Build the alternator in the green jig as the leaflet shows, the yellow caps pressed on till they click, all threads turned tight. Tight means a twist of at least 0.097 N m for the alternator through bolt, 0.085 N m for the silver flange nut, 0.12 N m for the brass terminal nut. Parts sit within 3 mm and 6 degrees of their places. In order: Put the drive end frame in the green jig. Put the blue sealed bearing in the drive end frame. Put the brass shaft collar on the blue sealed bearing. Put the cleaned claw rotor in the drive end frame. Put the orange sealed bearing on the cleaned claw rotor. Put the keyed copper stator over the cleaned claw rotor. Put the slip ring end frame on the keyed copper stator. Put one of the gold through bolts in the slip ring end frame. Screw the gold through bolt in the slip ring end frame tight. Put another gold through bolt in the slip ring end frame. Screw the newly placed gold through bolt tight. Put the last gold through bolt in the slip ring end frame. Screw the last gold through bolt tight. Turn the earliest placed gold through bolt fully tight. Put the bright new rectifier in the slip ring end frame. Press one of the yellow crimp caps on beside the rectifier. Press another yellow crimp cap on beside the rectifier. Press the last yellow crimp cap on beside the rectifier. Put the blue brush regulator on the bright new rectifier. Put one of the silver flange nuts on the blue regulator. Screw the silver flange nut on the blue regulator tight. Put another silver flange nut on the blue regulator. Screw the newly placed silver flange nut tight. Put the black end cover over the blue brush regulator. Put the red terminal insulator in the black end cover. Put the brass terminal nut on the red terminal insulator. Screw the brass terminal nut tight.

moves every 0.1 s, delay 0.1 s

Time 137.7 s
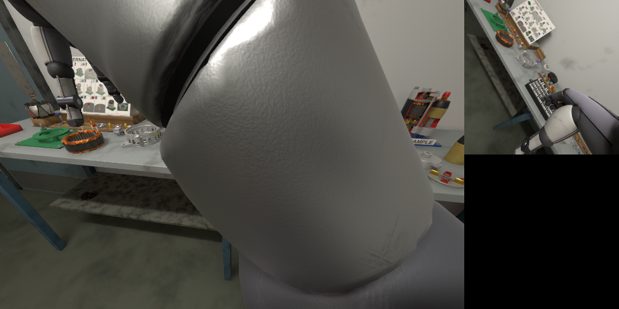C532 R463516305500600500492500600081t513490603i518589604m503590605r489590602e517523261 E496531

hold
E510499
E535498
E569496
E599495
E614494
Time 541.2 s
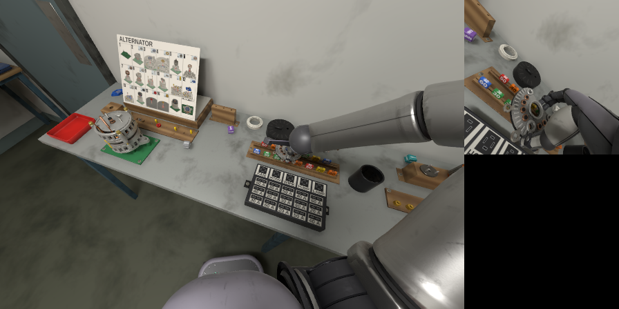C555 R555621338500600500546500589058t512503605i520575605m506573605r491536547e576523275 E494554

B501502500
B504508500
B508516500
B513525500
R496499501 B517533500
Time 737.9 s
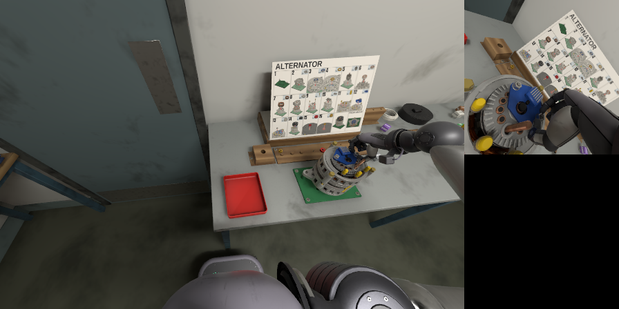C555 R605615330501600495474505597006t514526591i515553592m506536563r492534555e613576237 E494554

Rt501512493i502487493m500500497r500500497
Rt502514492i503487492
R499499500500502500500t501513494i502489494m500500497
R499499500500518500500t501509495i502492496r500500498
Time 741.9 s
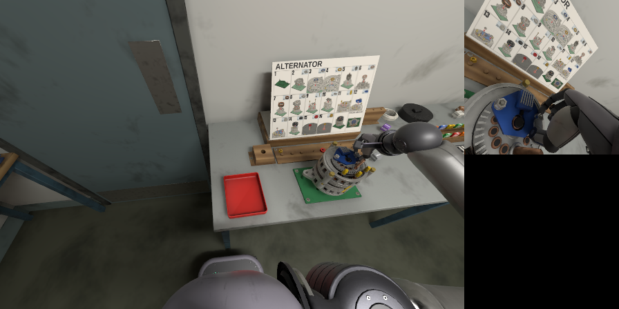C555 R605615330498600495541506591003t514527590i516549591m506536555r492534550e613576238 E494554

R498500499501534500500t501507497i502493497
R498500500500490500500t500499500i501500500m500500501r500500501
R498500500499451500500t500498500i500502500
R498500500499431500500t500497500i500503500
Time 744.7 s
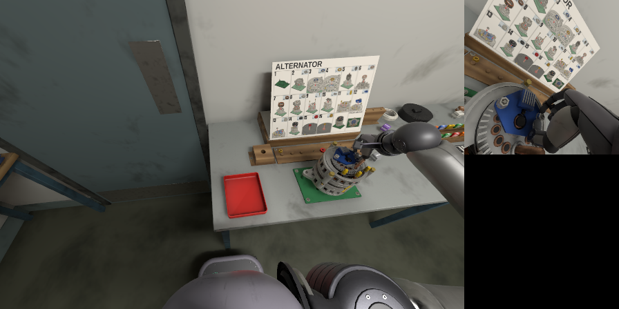C555 R605615330499600493522507597008t514524590i516553591m506536555r492534550e613576237 E494554

R499499502502467500500
Rt500501500i500495500
R499499500t500499499i501494499
Rt500501498i500497498
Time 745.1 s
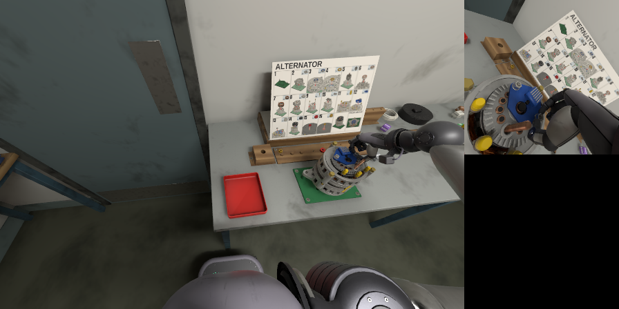C555 R605615330502600495474505596004t515526591i515550592m505536562r491534555e613576237 E494554

Rt501508496i502493495m500500498r500500498
Rt501515492i502488491m501500497
R499499499500502500500t502516492i503486491r500500498
R499499499500518500500t501514494i502488493m500500497r500500498
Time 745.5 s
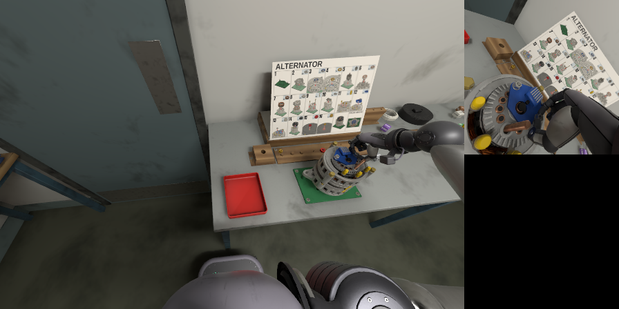C555 R605615330502600495473505596003t515526590i516548592m505536561r491534554e613576237 E494554

R499499499499540500500t500508497i500492496m500500497r500500498
R500499499500560500500t501508497r500500498
R499499499500570500500t501508496m500500497r500500498
R499499499501575499500t501511495i502489494r500500498
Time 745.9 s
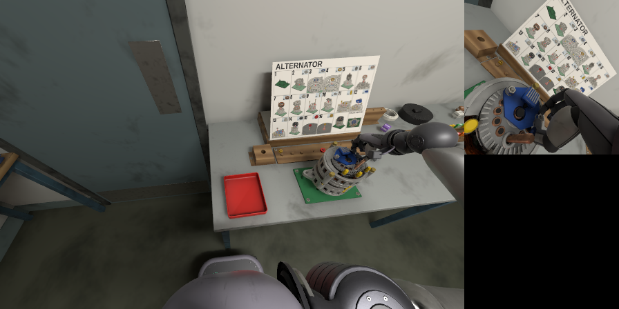C555 R605615330500600493506507600003t514527591i515549592m505536557r491534552e613576236 E494554

R499499499501577499500t502512494i503487493m500500497r500500498
R499499499502553498500t501506497i501493496m500500499r500500499
R498499500501507499500t500499500i500499500m500500502r500500501
R498499500500462500500t500498500i500502500m500500502
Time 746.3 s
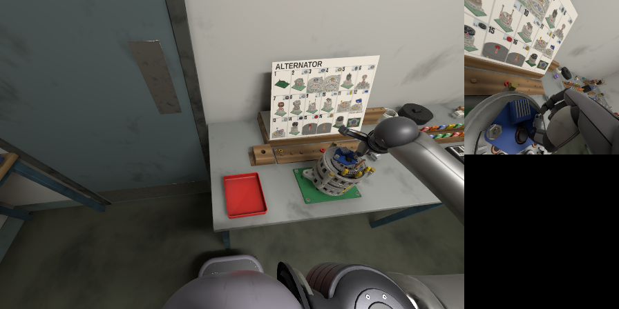C555 R605615330496600495575506565003t514527591i515549592m505536554r491534550e613575244 E494554

R498499500499435500500t500497500i500503500
R499500500500427500500t500496500i500504500
R499500500501426500500
R499499501501434500500t500505500i500499500m500500506r500499505
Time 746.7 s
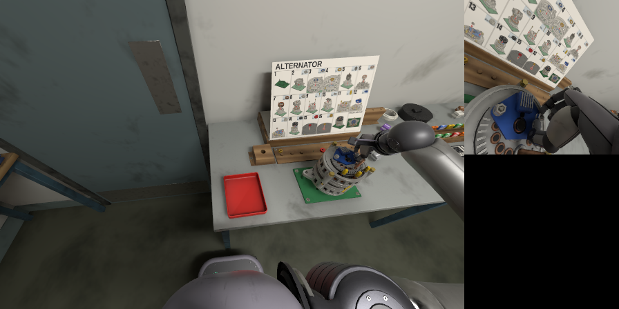C555 R605615330499600493533507594007t514524591i515551592m505536556r491534551e613576238 E494554

R499499502502454500500t500505500i500499500
R499499502i500499500r500500504
Rt500500499i500499500
Rt501503498i501495498r500501499
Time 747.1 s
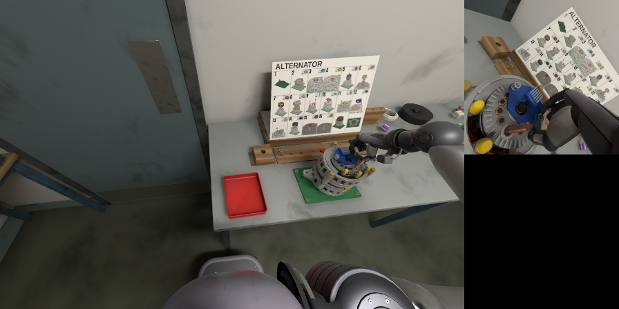C555 R605615330502600495476505597005t514526591i515551592m505536562r491533555e613577237 E494554

Rt501509495i502490495m500500498r500500497
Rt501513493i502487492m500500497
Rt500510495i501491495
R498499500499506500500t500508497i500493497m500500497r500500498
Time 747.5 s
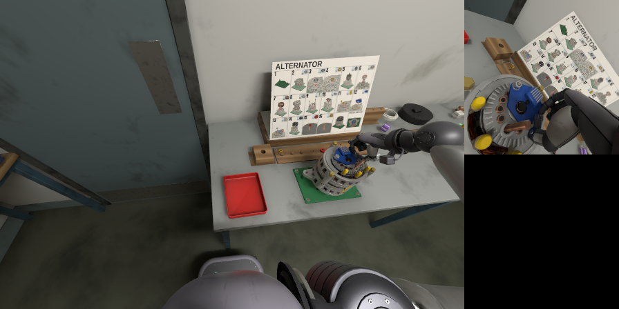C555 R605615330502600495474505596003t515527590i517549591m505536560r491534553e613577237 E494554

R498499499499526500500t501507497i499494497m500500497r500500498
R500500499499548500500r500500498
R500500499500565500500m500500497r500500498
R499500499501572499500t502509496i501491496r500500498
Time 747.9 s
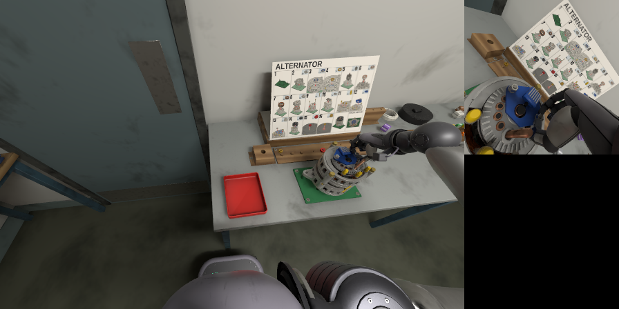C555 R605615330501600494495506600003t514527590i516549591m505536557r491534551e613577236 E494554

R499499500501576499500t502511495i501490495m500500498r500501498
R499499500502573499500t501509496i501491495
R498499500501535499500t500503498i501496498r500500501
R498499500501488499500t500499500i501501500m500500501
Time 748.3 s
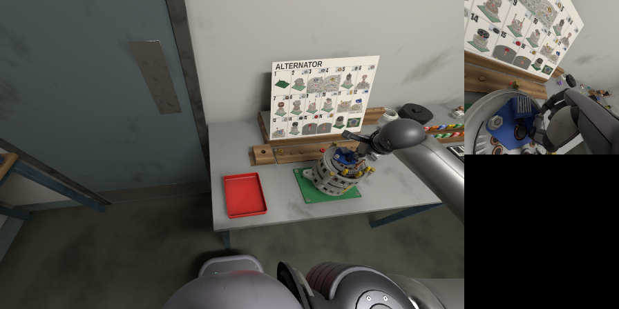C555 R605615330496600495569506573003t515527590i515549592m505536555r491535549e613575243 E494554

R498499500500448500500t500498500i500502500
R499499500499430500500t500496500i500504500
R499499500500426500500
R499499501500427500500t500498500
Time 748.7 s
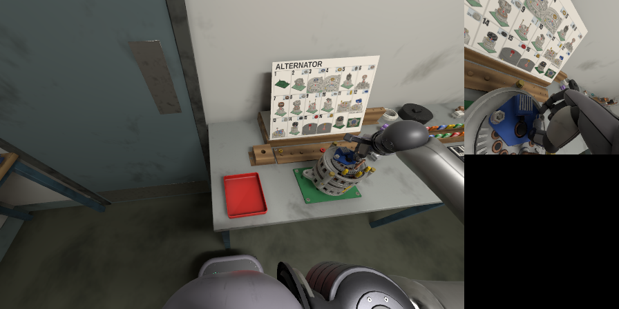C555 R605615330498600494545506589006t514525590i515551592m505536555r491534550e613576239 E494554

R499499502502442500500i500502500m500500501r500500501
R499499502502463500500t500501500i500502500
R499499501m500500502
Rm500500503r500500502
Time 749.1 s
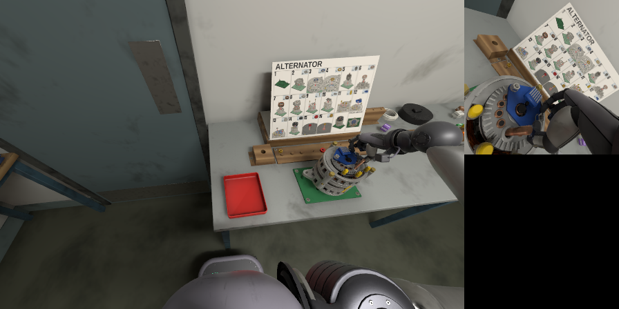C555 R605615330502600495478506597009t514524590i515554592m505536556r491534551e613577237 E494554

Ri499500500m500500503r500500502
hold
Rm500500502r500500502
R500499500500497500500m500500502
R500499500500494500500t500505500i500495500m500500503r500500502
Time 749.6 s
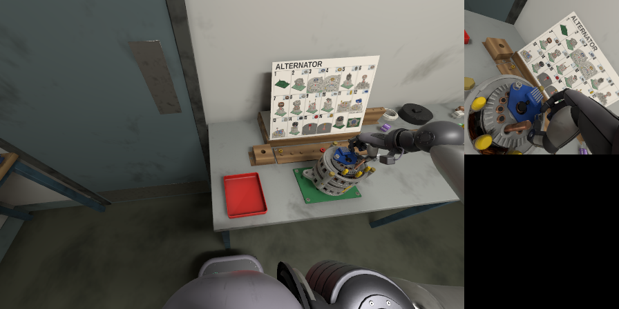C555 R605615330502600495473505596009t514524590i515555591m505536560r491534553e613577237 E494554

hold
Ri501495500
Rt500498500i500495500
Rt500498500i500499500
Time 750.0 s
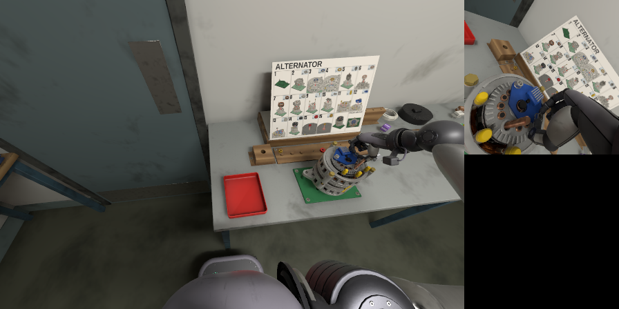C555 R605615330502600495469505595004t514527591i515551592m505536562r491534555e613577238 E494554

Rt501505497i501494496m500500499r500500499
Rt502513494i503490493m500500497r500500497
Rt502516492i503487492
R498499500500501500500m500500497
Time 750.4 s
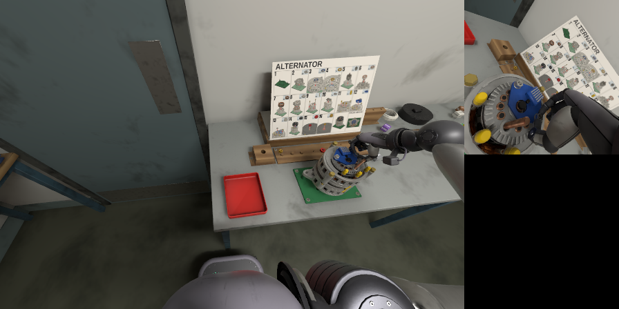C555 R605615330502600495468505595003t515526590i516549591m505536561r491534554e613577237 E494554

R498499500500507500500t502516492i500486492m500500497r500500498
R499499500500513500500r500500498
R500499500500518500500m500500497r500500498
R500500500500520500500i503486491r500500498
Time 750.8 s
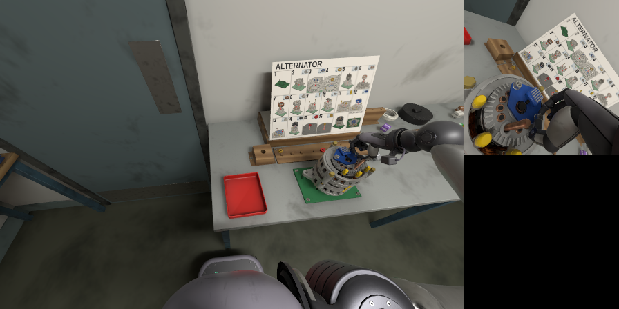C555 R605615330502600495474505596003t514527590i515549592m506536557r491534551e613577237 E494554

R499500500500521500500
R499500500500524500500m500500498r500501498
R499500500499534500500
R499500499499547500500
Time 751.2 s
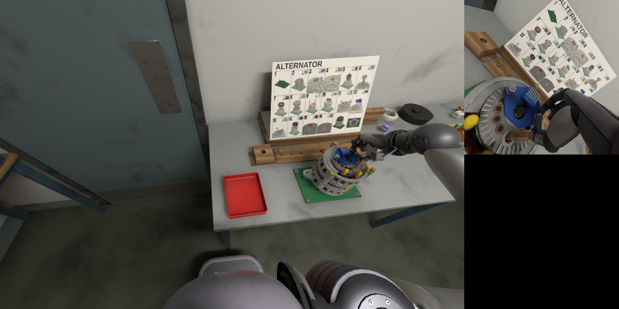C555 R605615330500600495497505600003t514527590i516549592m506536555r491534549e613577236 E494554

R499500500500556500500m500501499r500501499
R499499500501561500500
R498499500501562500500
R498499500501553500500t503511494i502490494
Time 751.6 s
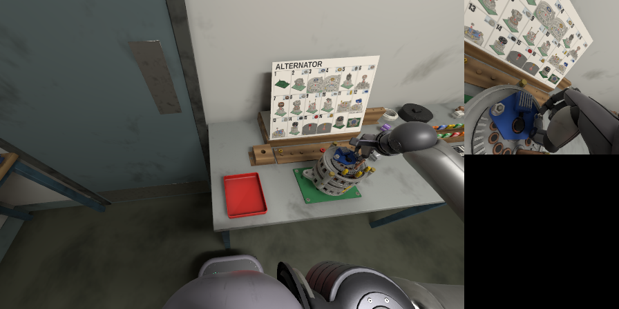C555 R605615330498600495550506587003t513527590i516549592m506537554r491536548e613576239 E494554

R498499500500514500500t501503499i501497499
R498500501499472500500t500499500i500501500
R498500501499439500500t500497500i499502500
R499500500499426500500t500496500i499504500
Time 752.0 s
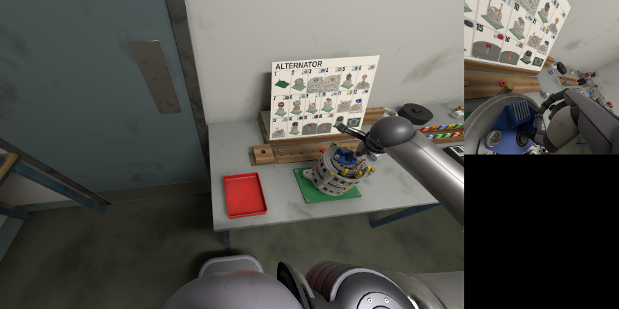C555 R605615330496600496573506568004t514527591i516549592m506537553r491536548e613576243 E494554

R499499500501423500500
R499499501501427501500t501505500i500495500m500499509r500498508
R499498502502447500500t501505500i500495500
R499499502502470500500i500495500
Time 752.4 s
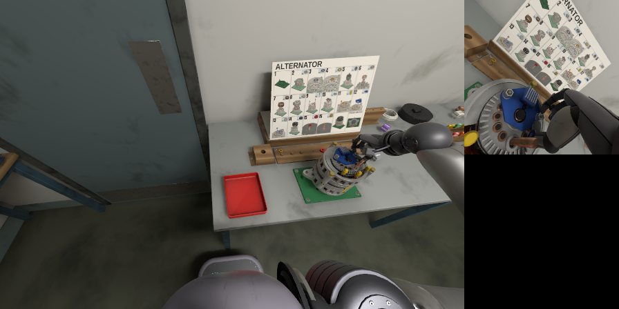C555 R605615330500600493500507600008t514524591i515552592m506537555r491535549e613578236 E494554

Rt500499499i500499499
R499499500t500505496i501494496m500500499r500500499
Rt501512494i502489493m500500497r500500497
R500499500500501500500t502513493i503487492
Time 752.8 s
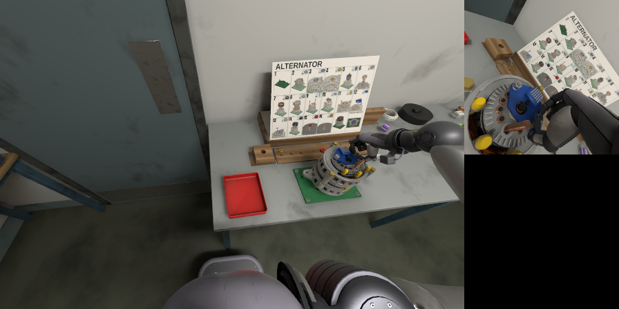C555 R605615330501600495474505596004t515526590i515549592m506536562r491534555e613578237 E494554

R500499500500508500500t501513494m500500497r500500498
R500499500500515500500i503486492m500500497r500500498
R499499500500521500500t501512494i503488493r500500498
R500499500500524500500t501508497i502492496m500500497r500500498
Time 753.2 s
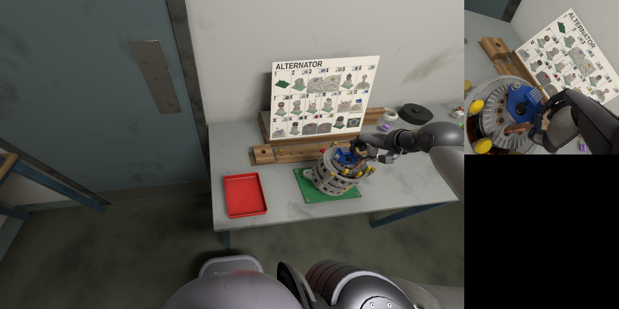C555 R605615330501600495480505598003t514527590i515548592m506536558r491534552e613578236 E494554

R500499499500525500500t501507497r500500498
R499499499500525500500m500500497r500501498
R499499499500525500500r500501498
R499499500500525500500
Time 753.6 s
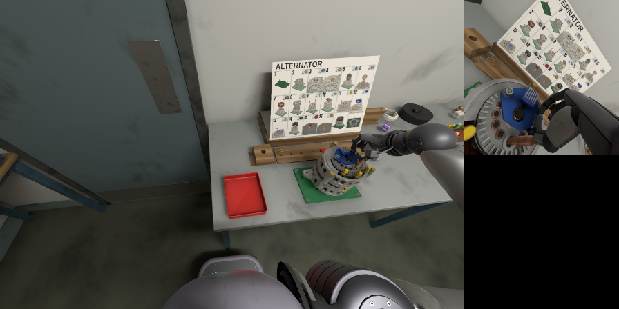C555 R605615330500600495507505600003t515527590i517548592m506536555r491534550e613578235 E494554

R499499500500525500500
R498499500500526500500t501509496i501491495m500501499r500501499
R498499500500526500500
R498499500500526500500r500501499
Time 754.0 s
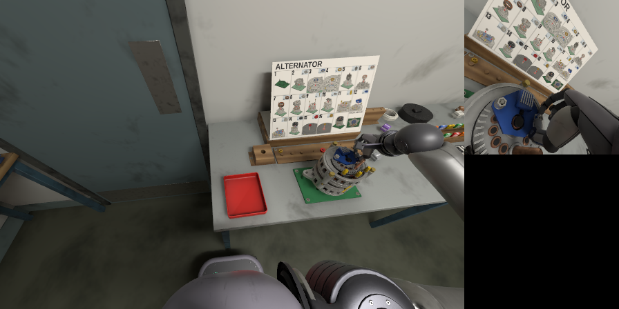C555 R605615330498600495534505594003t514527590i517548592m506537554r491535548e613577237 E494554

R498499500499534500500t502512494i499489493
R498499500499550500500t502513493i499487492m500501500
R498499500500539500500t501507497i498493496
R498500500500502499500t500499500i501500500m500499500
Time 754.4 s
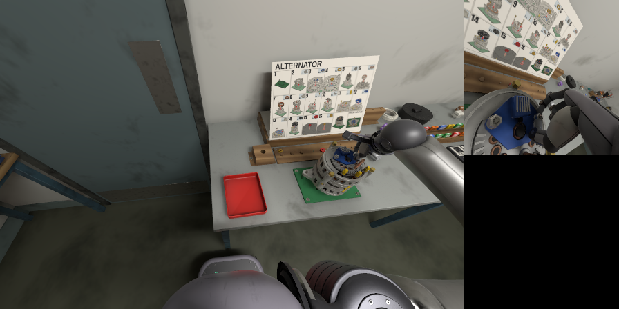C555 R605615330496600496566506575003t514527590i518548592m506537553r491536547e613576242 E494554

R498500500500460500500t500498500i502501500m500499500e501500478
R498500500499434500500t500497500i502503500
R500499500500433500500t500496500i501504500
R500498501501446500500t500497500i500505500r500500501
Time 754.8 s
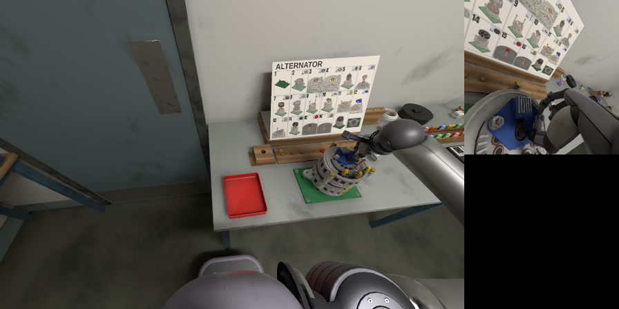C555 R605615330497600494552507585005t513525590i519549592m506537553r491536547e614576239 E494554

R500498501502461500500t501500500i500506500m500500501r500499501
R499499501501471500500i499504500m500500503r500499502
R498500500500474500500i498502500m500500505r500499504
R499499500500475500500i497500500m500500505r500499505
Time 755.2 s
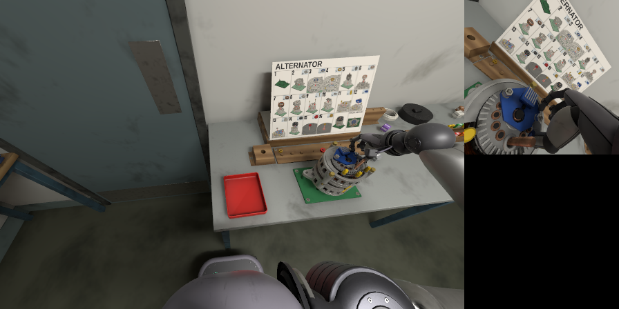C555 R605615330500600495502505600010t514523590i519555592m506537554r491535548e613577235 E494554

R499499500500477500500t501505500i497495500m500500507r500499506
R499499500500484500500
Rt500504500i499495499
Rt500498500i500494500
